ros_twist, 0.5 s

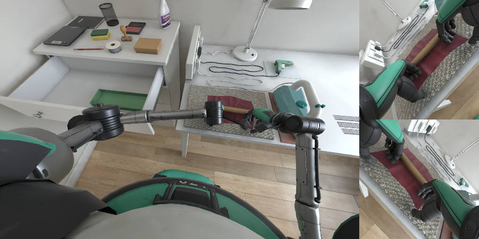R 420 -254 32, -2 -1 -100, 96 28 -3, 41, tips 15 20 124, 21 77 126, 4 76 126, -12 75 122, -28 77 109. L 424 -86 32, -2 2 -100, -96 27 2, 43, tips 15 -19 124, 21 -80 126, 4 -75 125, -13 -75 122, -28 -77 109. Base. Camera 125 13 534, 48 10 -87, 17 -99 -2

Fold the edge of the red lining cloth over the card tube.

right_twist: {linear: {x: -0.068, y: 0.000, z: -0.009}, angular: {x: 0.07, y: -0.25, z: 0.00}}
right_gripper: {position: 0.040}
right_thumb: {thumb_x: 0.000, thumb_y: 0.000, thumb_z: 0.000}
right_index: {index_x: 0.000, index_y: -0.003, index_z: -0.002}
right_middle: {middle_x: 0.000, middle_y: 0.000, middle_z: 0.000}
right_ring: {ring_x: 0.000, ring_y: 0.000, ring_z: 0.000}
right_little: {little_x: 0.000, little_y: 0.000, little_z: 0.000}
left_twist: {linear: {x: -0.069, y: 0.000, z: -0.004}, angular: {x: -0.07, y: -0.24, z: -0.01}}
left_gripper: {position: 0.039}
left_thumb: {thumb_x: 0.000, thumb_y: 0.000, thumb_z: 0.000}
left_index: {index_x: 0.000, index_y: 0.009, index_z: 0.000}
left_middle: {middle_x: 0.000, middle_y: 0.000, middle_z: 0.000}
left_ring: {ring_x: 0.000, ring_y: 0.000, ring_z: 0.000}
left_little: {little_x: 0.000, little_y: 0.000, little_z: 0.000}
cmd_vel: {linear: {x: 0.000, y: 0.000}, angular: {z: 0.000}}
